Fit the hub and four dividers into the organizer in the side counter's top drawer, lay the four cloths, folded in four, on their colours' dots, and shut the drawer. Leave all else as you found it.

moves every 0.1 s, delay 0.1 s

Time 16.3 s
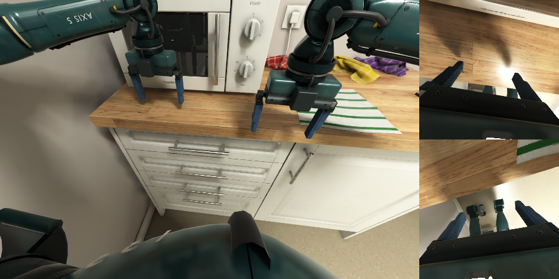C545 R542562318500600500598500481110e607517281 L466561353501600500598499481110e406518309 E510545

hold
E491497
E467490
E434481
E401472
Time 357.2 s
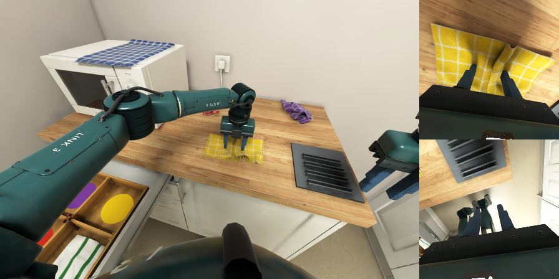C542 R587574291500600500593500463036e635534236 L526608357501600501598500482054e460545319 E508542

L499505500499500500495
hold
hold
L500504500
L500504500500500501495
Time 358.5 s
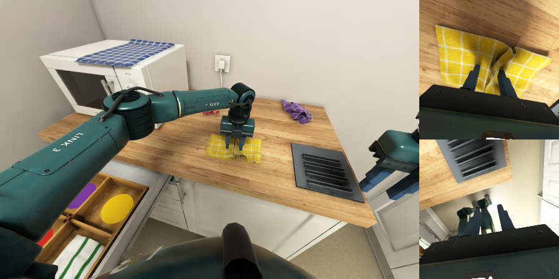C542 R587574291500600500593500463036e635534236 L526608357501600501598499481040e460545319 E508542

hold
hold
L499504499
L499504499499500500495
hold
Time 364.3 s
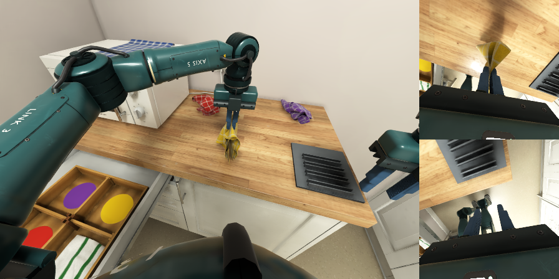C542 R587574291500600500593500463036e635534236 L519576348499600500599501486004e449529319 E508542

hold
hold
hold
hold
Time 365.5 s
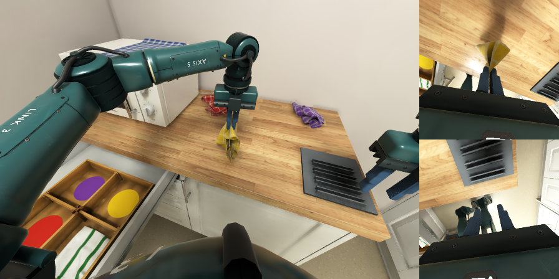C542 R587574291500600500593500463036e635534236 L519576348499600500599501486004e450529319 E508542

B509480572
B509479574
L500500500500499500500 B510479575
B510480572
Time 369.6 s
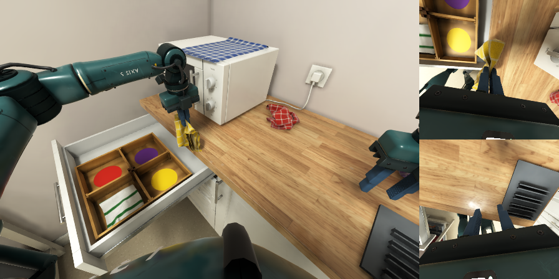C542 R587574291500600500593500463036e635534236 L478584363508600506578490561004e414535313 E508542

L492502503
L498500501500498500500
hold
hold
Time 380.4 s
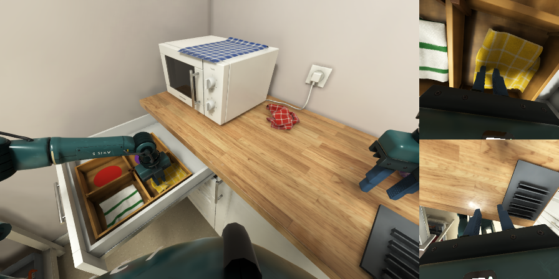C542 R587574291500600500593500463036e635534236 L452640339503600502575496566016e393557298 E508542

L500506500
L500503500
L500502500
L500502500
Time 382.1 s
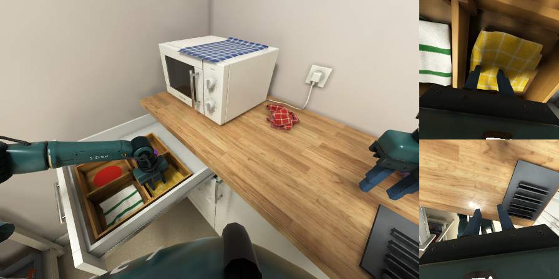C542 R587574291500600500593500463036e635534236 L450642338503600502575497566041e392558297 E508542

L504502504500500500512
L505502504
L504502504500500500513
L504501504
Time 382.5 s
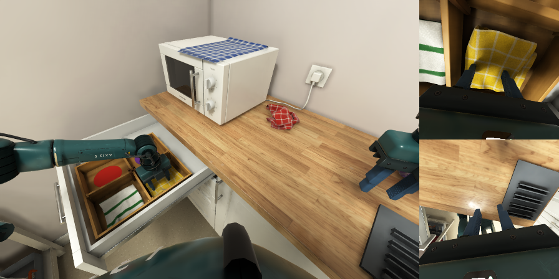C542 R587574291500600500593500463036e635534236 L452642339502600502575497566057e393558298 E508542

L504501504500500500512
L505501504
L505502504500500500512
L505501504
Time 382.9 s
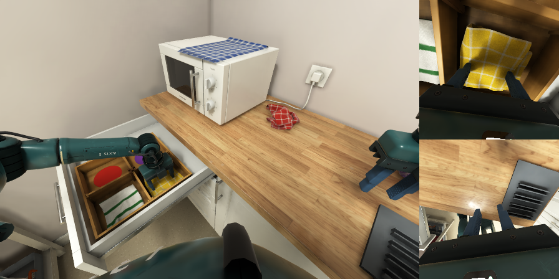C542 R587574291500600500593500463036e635534236 L454642341502600502575497566078e395559299 E508542

L503501503
L502501502501500499500
hold
hold
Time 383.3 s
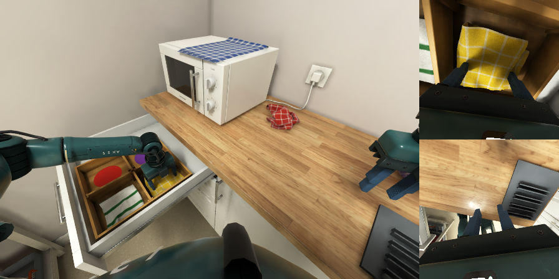C542 R587574291500600500593500463036e635534236 L455642342502600502575497566088e396559300 E508542

L500494501
L500484501500500499494
L499474500500500500500
L498467498500500500488
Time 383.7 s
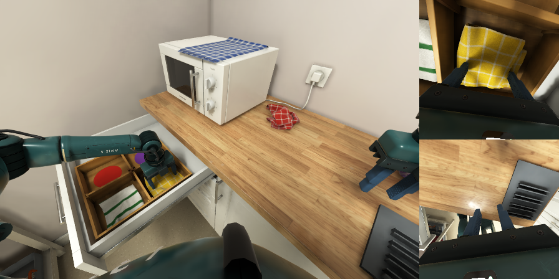C542 R587574291500600500593500463036e635534236 L455637342503600502575497566082e395556300 E508542

L497465497500501501500
L496465497499502501490
L495465497499502501500
L495467497499502501495
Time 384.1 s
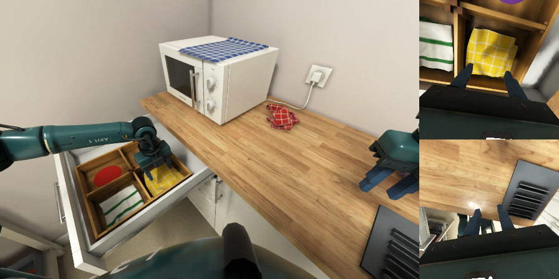C542 R587574291500600500593500463036e635534236 L453622341502600501577498564064e391550298 E508542

L496473497
L498482498499501501500
L499491499
hold
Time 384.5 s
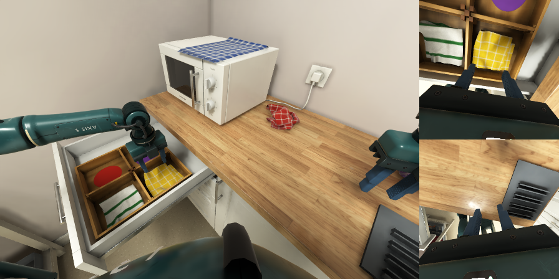C542 R587574291500600500593500463036e635534236 L452613340501600501578499563060e390548297 E508542

hold
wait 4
L500501500
hold
hold
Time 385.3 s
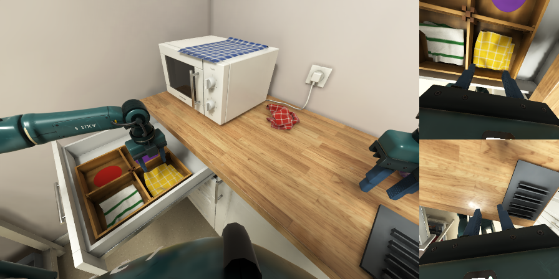C542 R587574291500600500593500463036e635534236 L452612340500600500578500563060e390547297 E508542

hold
R510501502500503500500 L499494499500502500497
R522502505500506500500 L498487498500504500493
R534504507500509500500 L497480496500506500500
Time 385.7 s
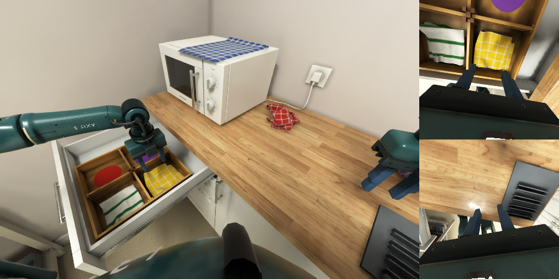C542 R589574292500600500592500460036e635534235 L452611339500600500579500561053e390547297 E508542

R541505509500511500500 L496476495499508500496
R545505510500513500500 L495474495499509500500
R545504510500513500500 L495474496500509500496
R545504510500513499500 L496476495500508500500e495488496
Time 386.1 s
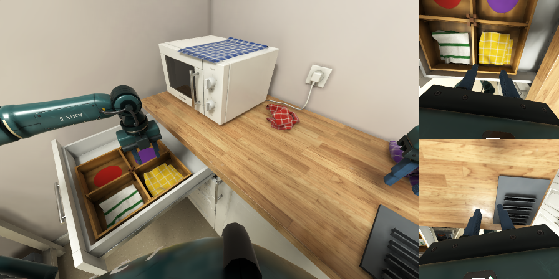C542 R607576296499600499584500446036e636537229 L450601337501600500586500552045e388544295 E508542

R545504510501513499500 L496476496500508500500
R546505510501513499500 L496477496499509500500
R545505510500512499500 L497479496499510501496
R544507511500512500500 L497480496500510501500
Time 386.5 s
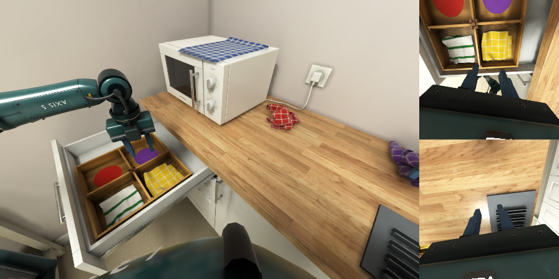C542 R629578300500600499571500429036e636538227 L448589335500600500592500538041e386539293 E508542

R543510511501512500500 L497481496500510500500
R543513511501512499500 L497480496500510500500
R542514511500511499500 L497480496500510500496
R542515511500511500500e498497515 L497481496499510500500
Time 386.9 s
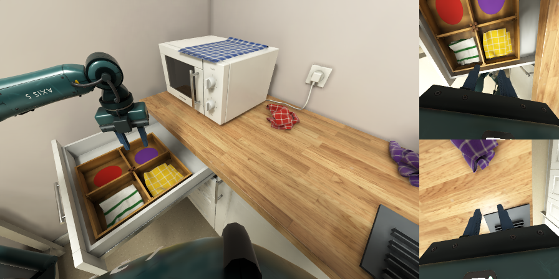C542 R647583304499600500557500418036e636538231 L447581333500600500597500524037e385536291 E508542

R541515511500511499500e498496517 L496481497499510500500
R533512509501509499500 L497484497500508500500
R522509507501507499500 L498489498500505500500
R511504504 L499495499
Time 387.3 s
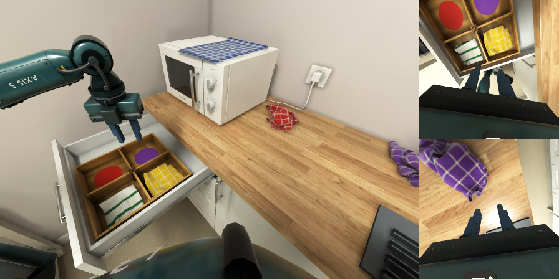C542 R660589307499600500547500412036e635537236 L446575332500600500599500513037e384535291 E508542

hold
hold
R500500500500500500500
hold
hold
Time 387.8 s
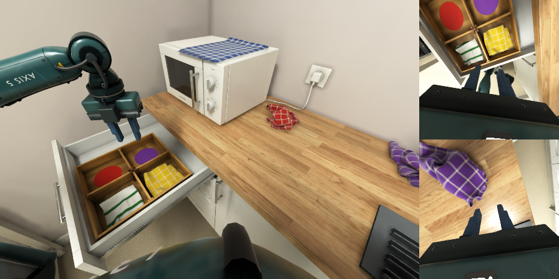C542 R662589308500600500545500411036e635537238 L445574332500600500599500512037e384535291 E508542

R501501500503501501500
R504502500507502503503
R507503500511502505500
R509504500513503505500
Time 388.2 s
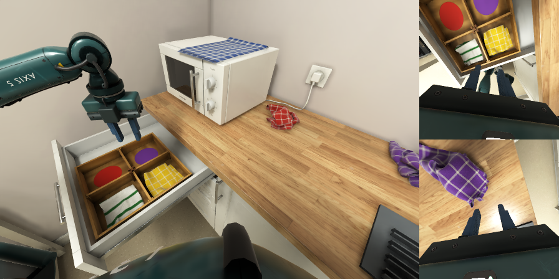C542 R663590308497600507543507410039e635538236 L446574332500600500599500512037e384535291 E508542

R509504500514503506500
R509504500515503506500
R510504500515503506500
R509503499515503506503
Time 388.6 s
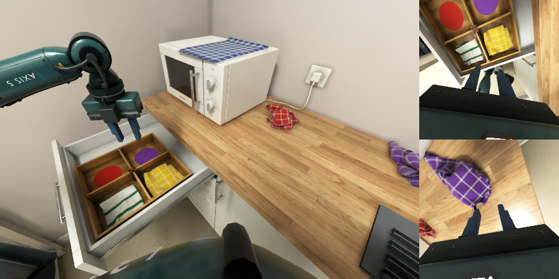C542 R667592308489595530537532413039e636540227 L446574332500600500599500512037e384535291 E508542

R509503499515503506500
R510503499515504506500
R510503500514504506500
R510502500514503506500
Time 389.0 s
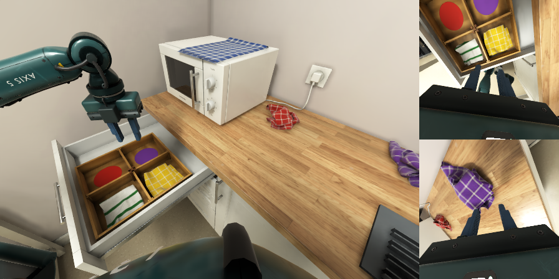C542 R671593308484586548530551419042e636541222 L446574332500600500599500512037e384535291 E508542

R510502499514503506500
R509504499514503505503
R506510504511503504500
R502516509506502502500
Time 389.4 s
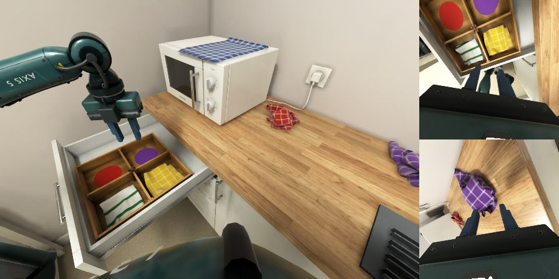C542 R675595308480572566521569431045e635542218 L445574332500600500599500512037e384535291 E508542

R498517511
R498514508
R498508504
hold
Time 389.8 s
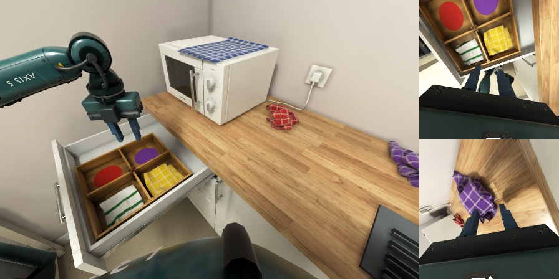C542 R674601311480571568521571432045e636542222 L445574332500600500599500512037e384535291 E508542

hold
hold
R500501501
R501503503
R501505505
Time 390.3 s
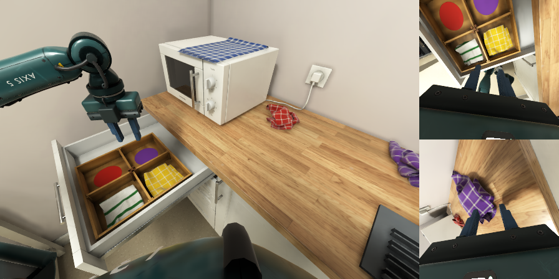C542 R675601312480571568521571432045e636542222 L445574332500600500599500512037e384535291 E508542

R501505506
R499504507
R498502508
R497500509
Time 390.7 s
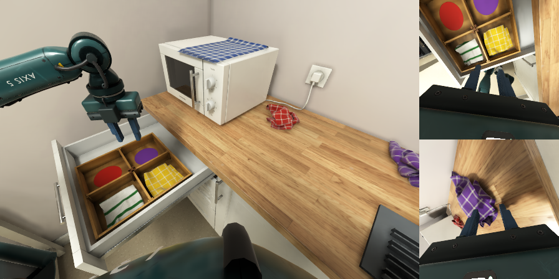C542 R674603314480571568521571432045e636543225 L445574332500600500599500512037e384535291 E508542

R498500509
R498500507
R498500504
R499500502
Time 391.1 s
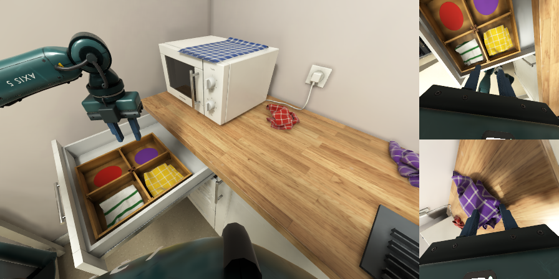C542 R673603317480571568521570432045e636543227 L445574332500600500599500512037e384535291 E508542

hold
hold
hold
R500500500500500501494
R500500501500500501490
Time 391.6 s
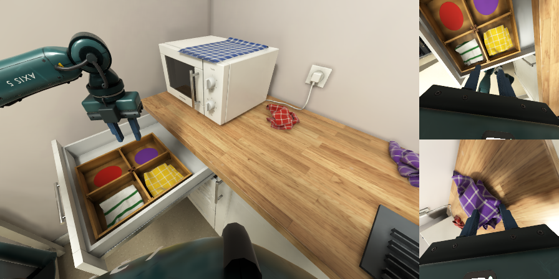C542 R674603318480571568521571432045e636543228 L445574332500600500599500512037e384535291 E508542

R499500502500500500490
hold
hold
R500500500500500500493
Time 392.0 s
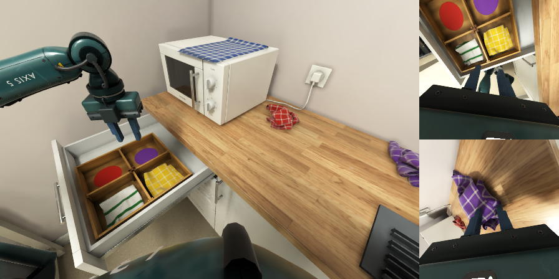C542 R673603318480571568520571432033e636543228 L446574332500600500599500512037e384535291 E508542

hold
R500500501500500500495
hold
R500500501
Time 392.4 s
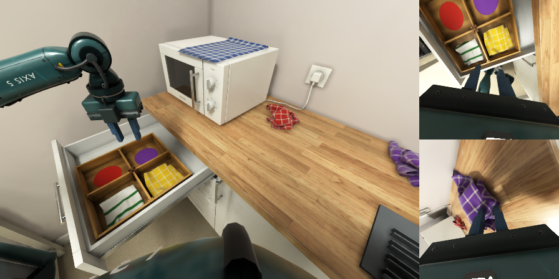C542 R673603318480571568520571432021e636543228 L445574332500600500599500512037e384535291 E508542

hold
R500500500500500500494
R500500500
R500500501
hold
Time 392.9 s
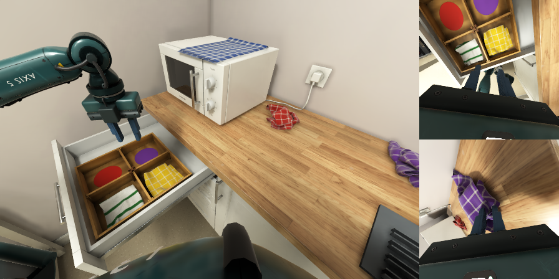C542 R673603319480571568520571432015e636543229 L445574332500600500599500512037e384535291 E508542

hold
R500500500500500500495
hold
hold
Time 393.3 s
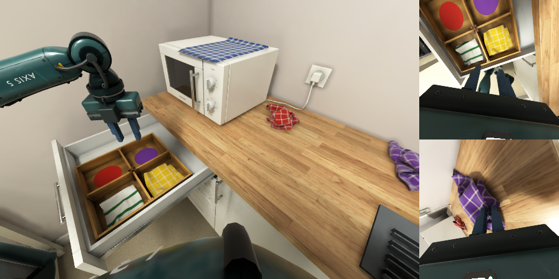C542 R673603319480571568520571432010e636543229 L445574332500600500599500512037e384535291 E508542

hold
R499500500500500500495
R500500500500500500495
hold
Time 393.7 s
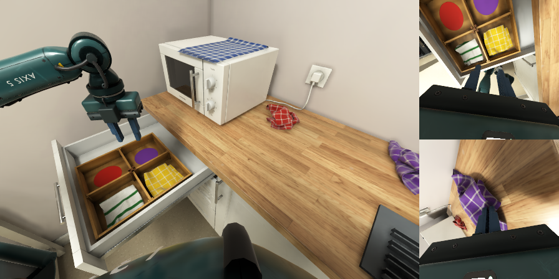C542 R673603319480571568520571432004e636543229 L445574332500600500599500512037e384535291 E508542

hold
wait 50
R497491500497501499500
R495482499494503499500
R492473499492506498500
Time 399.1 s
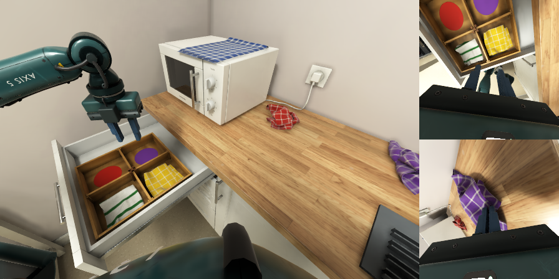C542 R672601319481573566520569430003e636542227 L445574332500600500599500512037e384535290 E508542

R490469499490508498500
R486468501489510499500
R482471503488513500500
R480472504489514500500
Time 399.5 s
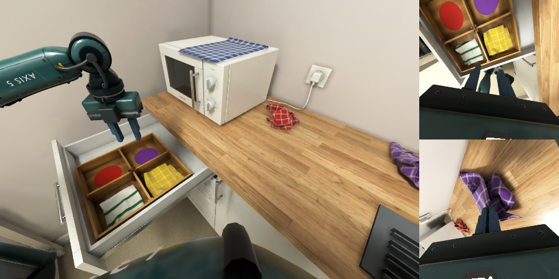C542 R668590319489581558513559420003e636541223 L445574332500600500599500512037e384535291 E508542

R480472504489514500500
R481472504489514500500
R480472504489514501500
R480472504490514501500e499488518 Le500500499
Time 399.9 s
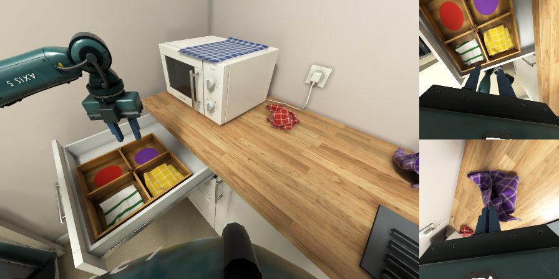C542 R659576321501590544494544410003e636538227 L445574332500600500599500512037e384535291 E508542

R480472503490514501500
R480471503489514500500
R478473504489514501500
R475474506492515502500 L500500500
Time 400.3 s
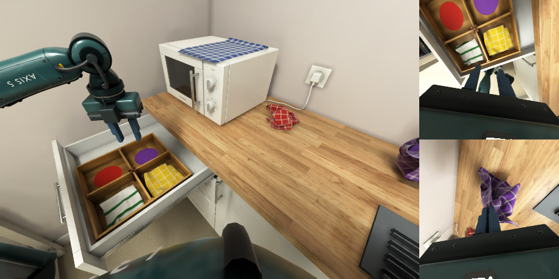C542 R650564322507595529475530408003e635533237 L446574332500600500599500512037e384535291 E508542

R472475507495516502500
R470476508496516502500
R469477509497516502500
R469477509497517502500e490481522
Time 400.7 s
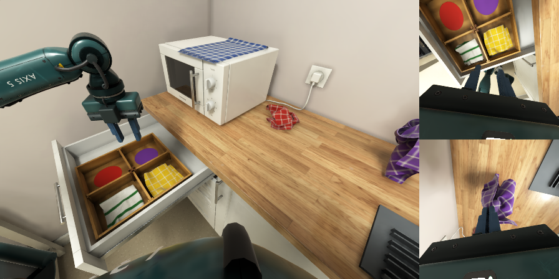C542 R639554325510598519453522414003e632527246 L446574332500600500599500512037e384535291 E508542

R469477509497517502500
R469476509497516502500
R470477508497516502500
R476482507497513502500
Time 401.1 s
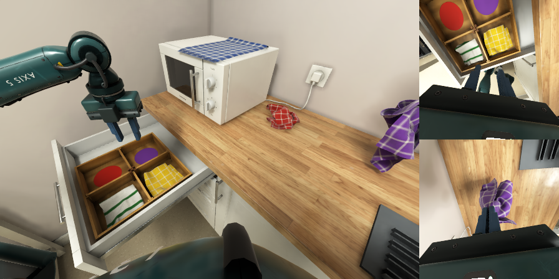C542 R625543329511599513433517428003e627519256 L446574332500600500599500512037e384535291 E508542

R484488505498509502500
R492494502e495492505
R497498500500501500500
R500500500
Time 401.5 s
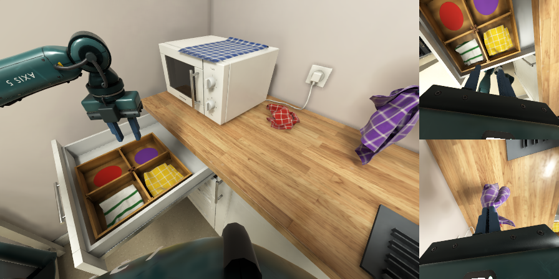C542 R619539331510599509425514435003e624516259 L446574332500600500599500512037e384535291 E508542

hold
hold
R500500500
hold
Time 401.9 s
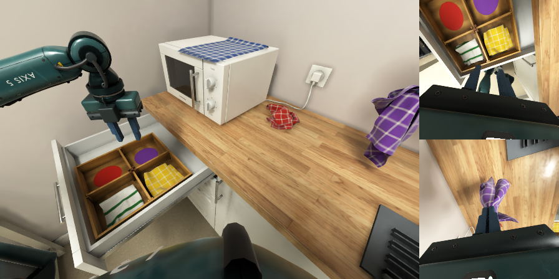C542 R619539331511599509425514435003e624515259 L446574332500600500599500512037e384535291 E508542

hold
hold
hold
hold
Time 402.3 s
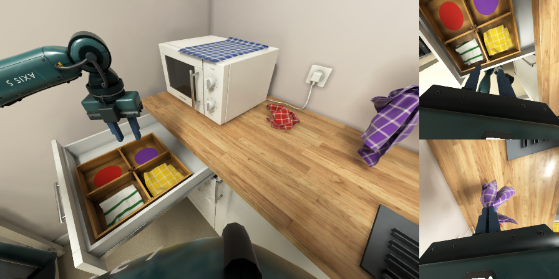C542 R619539331511599509425514435003e624516259 L446574332500600500599500512037e384535291 E508542

hold
hold
hold
hold
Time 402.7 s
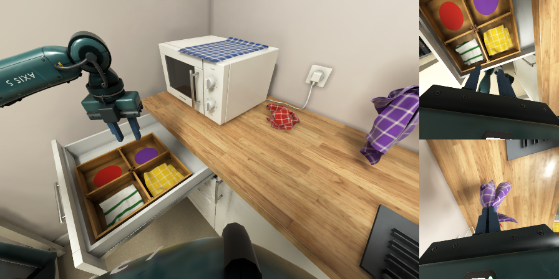C542 R619539331511599509425514435003e624516259 L446574332500600500599500512037e384535291 E508542

hold
hold
hold
hold
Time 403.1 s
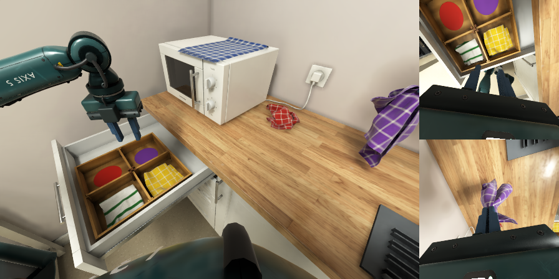C542 R619539331511599509425514435003e624516259 L446574332500600500599500512037e384535291 E508542

hold
hold
hold
hold
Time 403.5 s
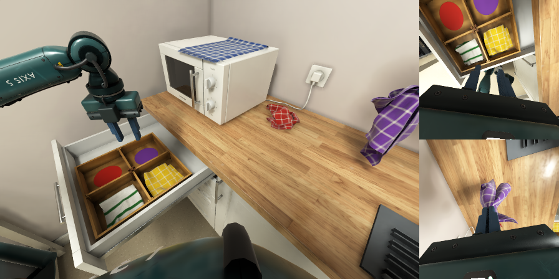C542 R619539331511599509425514435003e624516259 L446574332500600500599500512037e384535291 E508542

hold
hold
hold
hold
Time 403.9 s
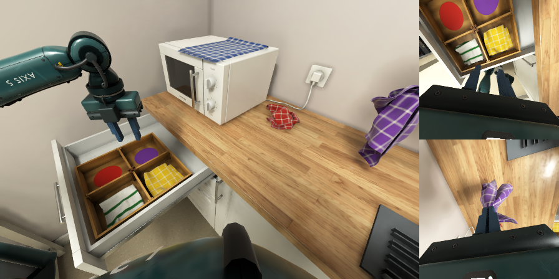C542 R619539331511599509425514435003e624516259 L446574332500600500599500512037e384535291 E508542

hold
hold
hold
hold
